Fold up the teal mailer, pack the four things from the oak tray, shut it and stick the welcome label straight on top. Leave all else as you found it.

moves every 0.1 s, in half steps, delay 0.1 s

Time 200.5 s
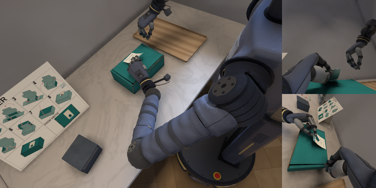C557 R487667446501600500404500471000t514540624i522549625m504549625r488551622l473553610e579589480 L473670411488530595554582481000t516457623i517448625m506455563r490457556l478458551e480651287

hold
R500500500
R499502496500504500500
R484506473500518500500i500502500e478504494 L505502493500502500500t503486495
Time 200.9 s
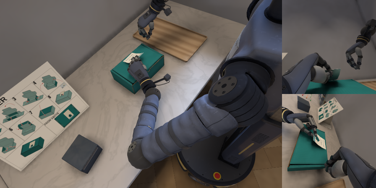C557 R487667446501600500405500470000t514540624i521549625m504549625r488551622l473553610e579589480 L473670411488530595554582481000t516457623i517448625m506455563r490457556l478458551e480651287

R469510447502532500500e452522487 L511504483498506500500
R457514431502542500500t500503499e437530481 L512512481496506501500
R452514428500548500500 L509518486498504500500
R457518429498544502500 L509524492497502496500
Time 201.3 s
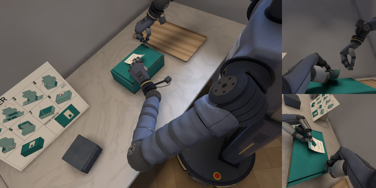C557 R481669437501600500401501490000t514540624i521549625m504549625r488551622l473553610e570592478 L475671408490531595553582479000t516457623i517448625m506455563r490457556l478458551e480650284

R461520432500538502500 L509524494495502495500
R467524438500532500500 L505522497492502491500
R471526439500526500500 L502518498491502488500
R482528455500516500500e457518468 L500510500494502489500
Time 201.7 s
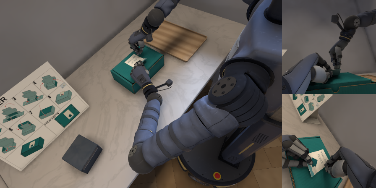C557 R473673423501600500402501518000t514540624i521549625m504549625r488551622l473553610e554598469 L476676407493535594556579475000t516458623i517448625m506455563r490457556l478458551e481651283

R495524477 L502506500495502495500
R501520494
R502518500
R502516500500500500500t501505498i501501500 L496500503500500498500
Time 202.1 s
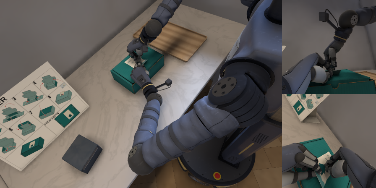C557 R470678416501600500403501525000t513539624i521549625m504549625r488551622l473553610e548602465 L477678407496538592559575471000t515458624i517448625m506455563r490457556l478458551e480650283

R502522500t503520491i500493496m500495497 Lt504487495i503516493
Rt506533482i499485492m501491495 L496498503t502494498i501507497
Rt507538478i498484490m501490494 L496498503t500501500i500499500
Ri498484490 L496498501t500502500i500498500
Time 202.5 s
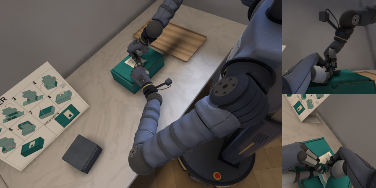C557 R471678416500600500403500525000t512543622i521546624m504549624r488551622l473553610e548602465 L477677407496538592560575471000t515458624i517448625m506455563r490457556l478458551e480650283

R503520505 Lt500503500i500497500
Rt508534480i500483491 Lt500504500i499496500
Lt501510500i499491500m500500502r500501502l500501501
Lt501511500i499491500m500501507r500500504l501502505
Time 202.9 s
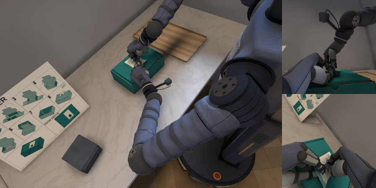C557 R470678416499600500403499525000t512546621i521547624m505550624r488551622l473553610e548603465 L477677407496538592560575471000t514461624i516445625m506455563r490457556l478458551e480650283

Lt501512501i499493501m500500505r500501504l500502504
Rt508533481i498482491 Lt500512501m500500503r500503504l501502504
L504506497t501512501m500502504r500503504l501501504
Rt508531482i499484492m499490496 L506506491t501513501m500502504r500502504l501500504
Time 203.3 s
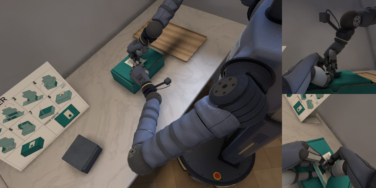C557 R470678416499600500403499525000t512546622i521546624m505550624r488551622l473553610e548603465 L476676407496538592560575472005t515466623i515436626m506456568r490458560l478461555e480650283

Rt506523487i499489494m499493497 L510504480500500502500t501513502m500501504r500500502
Rt506515492i500494497m499496499 L516504468503500504500t501513502r500500502l500500502
Rt506511494i503497499m500499500r500501500l499502500 L519498453506500507500t500512501r500500502e507488466
Rt506499498i504507502m499507502r499508501l498508500 L518490439506500509500m500499501e507480454
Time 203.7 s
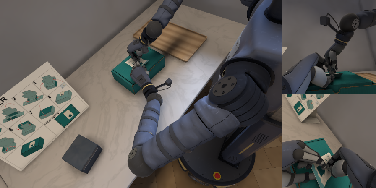C557 R470679415500600500403500525000t510545622i518545623m503550624r488551622l473553610e547603465 L477675404495537593559576473009t516471624i515435626m507458573r490460564l479461559e481650280

Rt503489500i502514503m499510502r500508500l500506500 L517476433506498507500t500516500i500494500m500499501e509472443
Rt502476501i503526504m498517503r500512500l500512500 L514460440t501522498i500485500m500499501
R501516504t502484502i503520504m499514503r500505500l500506500 L510446449t503526496i500480499r500499500
Rt501483502i501526503m501519502r500511500l501509500 L509444457t505520496
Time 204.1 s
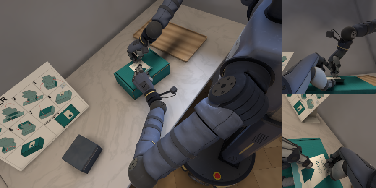C557 R470679416500600500403500525002t513537621i522550623m502556624r487560622l472561610e547603464 L480670393492534594555580476031t512489625i515429626m507457574r490460566l479461560e482645271

Rt499480502i499527500m501515500r500513500l501514500 L509454465500502500500t505507499
Rt499471502i498534499m501521500r500519500l498523500 L502476479t500491502i500498500
Rt499457499i497531498m501523500r500524500l499523498 L499490494t499486503
Rt500456497i498519499m501526500r500522500l500520495
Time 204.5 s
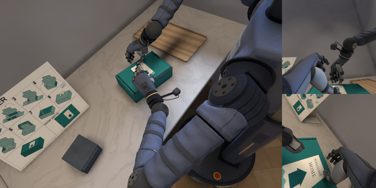C557 R470679416500600500403500525044t516523622i523584626m503579626r487576622l472579610e547603464 L482661385492533594555580476053t516504623i515415625m507457574r490460566l479461560e483638262

Rt502463495i500507500r500522499l501515493
Rt504480494i501503500 Lt500498500
Rt503492497i500501500m500503499
R504496499t499507503i499490501m500494499r500490500l500492504 L488494484
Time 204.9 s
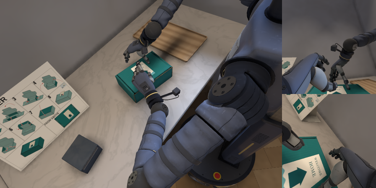C557 R470680416501600499403501525096t517480620i522603625m504604626r487603622l473599605e547603464 L481661386493533594555580476042t515493624i515415625m507457574r490460566l479461560e483638262

R504478499t498515505i499490501m500490499r500488500l500489504 L469484449
R510466490500502502500t498511504i500495500m500496500r500495500l500494502 L453476424
R526468466500504502500t499506502i500497499m500495500r500495500l499495501 L448476419
R538478449500506500500t499504501i500496500m500495500r500495500l499498500e487484488 L450480429
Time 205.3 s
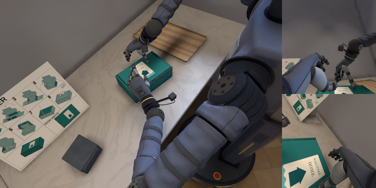C557 R471677415501600500403501526091t516490623i521595626m504597625r487594622l473587610e548601465 L476658377492533594555580476042t515492624i515415625m507457574r490460566l479461560e485630254

R541484442500506500500t500508501i500495500m500495500r500495500l499499499 L455486442
R536488448500506500500i500495500m500495500r500495500l499502499 L458490454
R526496460t500505500i500495500m500495500r500495500l499503498 L458490458
R518500468500504498500t500504500i500495500m500495500r500495500l499504498 L466492464
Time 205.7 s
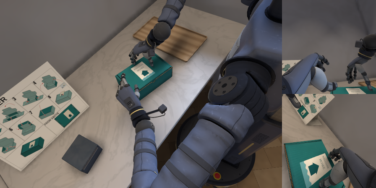C557 R479673404500600500405500530079t515497625i521590625m504592625r487589622l473582611e545599462 L466654363493533594555580476042t515492624i515415625m507457574r490460566l479461560e490619245

R516502470t500504500i500495500m500495500r500495500l499508498 L484496481
R516502470500502500500t500504500i500495500m500495500r500495500
R516502470500502500500t500504500i500495500m500495500r500495500
R516502470t500504500i500495500m500495500r500495500e484498483
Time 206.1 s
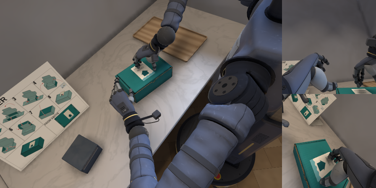C557 R483673397500600500405500532067t515502625i521583625m504585625r487583622l473588610e542601459 L461653358493533594555580476042t515492624i515415625m507457574r490460566l479461560e491616243

R516502470500502500500t500504500i500495500m500495500r500495500
R513504475t500504500i500495500m500495500r500495500
R509508484t500504500i500495500m500495500r500495500
R505514495t500504500i500495500m500495500r500495500
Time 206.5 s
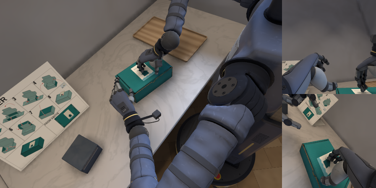C557 R486673391500600500406500534057t515507625i521577625m504579625r487577622l472590609e538601455 L461653359493533594555580476042t515492624i515415625m507457574r490460566l479461560e491617243

R502516500t500504500i500495500m500495500r500495500
R500520500t500505500i500495500m500495500r500495500
R500526500t500505500i500495500m500495500r500495500
R502528500t500505500i500495500m500495500r500495500
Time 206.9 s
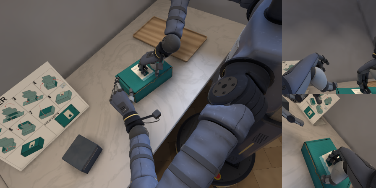C557 R487677391500600500406501534045t515512625i521571625m504573625r487570622l472590609e538604455 L461653359493533594555580476042t515492624i515415625m507457574r490460566l479461560e491617243

R502526502t501505500i500495500m500495500r500495500
R503532504t501506500i500495500m500495500r500495500
R501536504i500494500m500495500r500495500
R503538504i500494500m500495500r500495500
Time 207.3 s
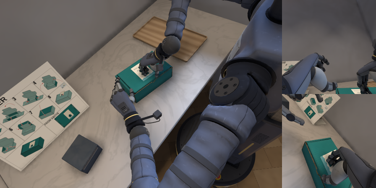C557 R486678390500600499406500534040t513512624i521567626m504567625r487564622l472590609e538605455 L462653358492533594555580476042t515492624i515415625m507457574r490460566l479461560e491617243

R505540503i500493500m500495500r500495500
R507540503502500498500t502508500i501493499m500495500r500495500
R507540503i501492499m500495500r500495500
Rt502504500i500491499m500495500r500495500e494510491
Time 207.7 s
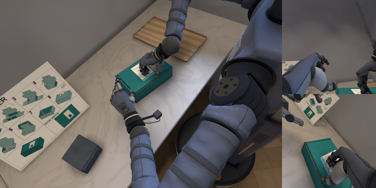C557 R486678390499600499406499534037t513510624i521565626m504560625r488558622l472590609e538605455 L462653358492533594555580476042t515492624i515415625m507457574r490460566l479461560e491617243

Rm500495500r500494500
Ri500491499m500494500
Rt502505500i500490499m500495500
Rt502505500
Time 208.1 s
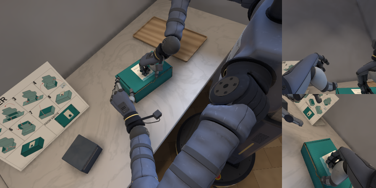C557 R485678390498600499406498534035t513508624i521562627m504554626r488552622l472590609e537604454 L462653358492533594555580476042t515492624i515415625m507457574r490460566l479461560e491617243

Ri500489498 L493502504
Rt502513500i500489497m500497499
Rt502527496i499482493m500494497 L492502502
Rt504541490i498474489m501491495l500499500
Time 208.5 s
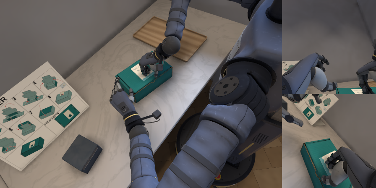C557 R485677391497600499406498534030t514510624i521560628m504550625r488551622l472590609e537604454 L461653359492533594555580476042t515492624i515415625m507457574r490460566l479461560e491617243

Rt505547485i498471486m501491494l500498501
Ri499486493m501494497
Rt508530489i499494497l501498501
Ri499494497m500498499l501499500
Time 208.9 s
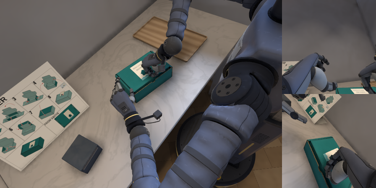C557 R489678389501600499406502533000t511531620i520537618m505542621r488551622l472589609e537604454 L462653358492533594554580476042t515492624i515415625m507457574r490460566l479461560e491617243

Rt508529489i500494496l501500500 L491506504
Rt508530488
hold
R486528513 L491510504499500496500t500496500i500506500
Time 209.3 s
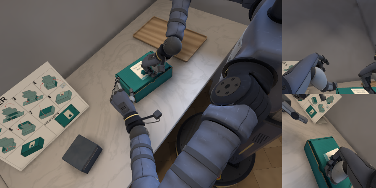C557 R488678389502600499406502533000t510532620i520537619m505542621r488550622l472587610e537604454 L462653358492533594554580476042t515492624i515415625m507457574r490460566l479461560e491617243

R486514513t508530487i500494496 L485522507494502491500
R488498513 L480532510488504484500t500496500i500506500
R498480511 L480534512486504482500t500496500i500505500
R511464512501502504500i500491495 L484532510486502482500i500505500
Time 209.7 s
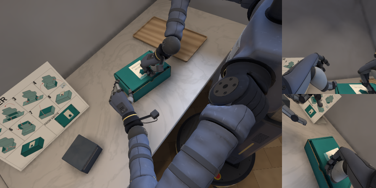C557 R487678390502600499406502534000t511537620i520540620m504545622r488551622l472588610e537604454 L460657359496537593559576472035t516489624i515420625m507457574r490460566l479461560e491617244

R526462515500504508500t508524489 L489532508487502484500t500496500i500505500e488502513
R535472523497510515500t504498505i502511505m500505503l500498500 L489532508488504484500t500496500i500504500e486500513
R543488532495516524500i502510505 L486534509488504482500t500496500i500504500
R548500535492520530500t504501504i501508504l500498499 L484536510486502482500t500496500i500504500
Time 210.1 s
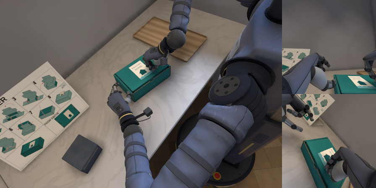C557 R491671393495600499407496537000t511537621i520542622m504547623r488551622l472587610e541601459 L457664361503546589567565464028t515484624i515426625m507457574r490460566l479461560e488618246

R554506534492522532500t502505501m500501500l500497499e536536533 L486534509486502482500t500496500i500504500
R556506533492524532500t501506500l500497500e532540524 L486534509486504482500t500496500i500504500
R554506532492524532500t501508498i500496499m500498499l500493500e529542521 L486534509486504482500t500496500i500504500
R552506532492522532500t503521491i499488495m500495497l500485500 L486534509488502484500t500496500i500504500
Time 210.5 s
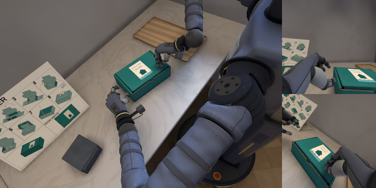C557 R501671401472596496417478552000t514539625i521551626m504550625r488551622l472583609e549608466 L454672363512553584574551456021t516480624i515431625m507457574r490460566l479461560e486619249

R552506532492522532500t503518492i499490495l500479500 L491536508491502488500t500496500i500504500
R552506532492522532500t502512495i499493497m500497499l500476500e542566514 L497534507492502491500t500496500i500504500
R550510533492522532500t501501499i500498499m500500501l501484500e554578513 L501534506t499496500i500504500
R547522531494520528500t501500499e564580513 L505534505t499495500i500504500
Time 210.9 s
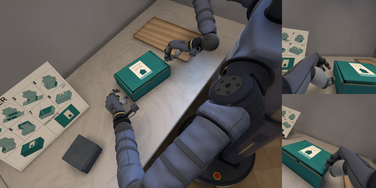C557 R512672408449586497434464566000t514544623i521551625m504549624r488551622l471561610e557619469 L452679365519557580577541452014t516475624i515435625m507457574r490460566l479461560e483621252

R540544526i500498499e572568514 L508536507t499495500i500505500
R526564519t501502499m500500499e573560509 L509532506t500495500i500505500
R508574507500500502500e561560498 L512524508t500495500i500505500
R495568495e542558487 L512512510t500495500i500505500
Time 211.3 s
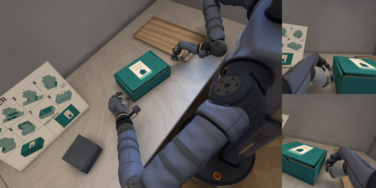C557 R520680413439579499445459573000t514541623i522551625m504549625r488551622l473553609e572634472 L454687366520558579578540451006t515470624i516441625m507457574r490460566l479461560e482625255

R488548490e521542483 L512508510t500495500i501505500
R485526489e507528486 L512508510t500495500i501505500
R488508490e504518491 L510506508t500495500i501504500
R492502493e507514494 L509502506t500495500
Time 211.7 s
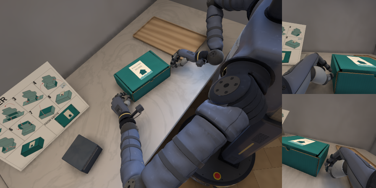C557 R518691412438579499446458573000t514541623i522551625m504550624r488551622l473553609e577644469 L456689368519558579578540451000t515464624i517446626m507457574r490460566l479461560e482627256

R493500495i499498499e507512494 L509500506t501496500
R495500495e507512494 L508500507t502494498i501508497
R495500495t501503500i499497499e507512494 L508500507t503481492i503521491m500500498r500500498l500500498
R495500495e507510494 L508500507t505468483i506533481m500500497r500500497l501500497
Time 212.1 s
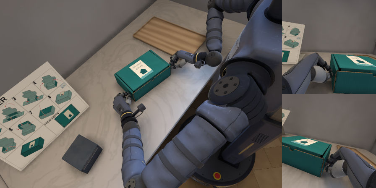C557 R516691411438579499446458573000t514541623i521551625m504550624r488551622l473553609e579646468 L458689369519558579578540451000t514460625i517448626m507457574r490460566l479461560e483628256

R495500497e504506497 Li506532481m500500497
Re500502498 Lt508466481i507536477m500500497r500500497l501499497
Rt501503499i501498500 Lt510465479i508537474m500500497r500500497
Lt511467480i508536475m500500497l500500498
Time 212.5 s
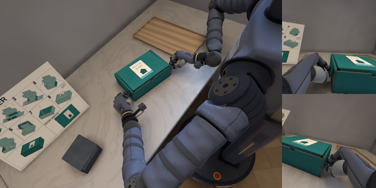C557 R516691410438579500446458573000t514541624i521550625m504550624r488551622l473553609e580648468 L458689370519558579578540452000t509454622i518452624m507456571r490460563l479461557e483629256

Lt508493498i501505497m500500497r500500497l500500498
Rt501503499 Lt510478487i504518486m500500497l500500498
R493498495498498498500i500499499 L507500505m500500497r500499497l500499498
R491490498495498497500t501503499 L504496509497500496500t510480488i504516488m500500497r500499497l500499498
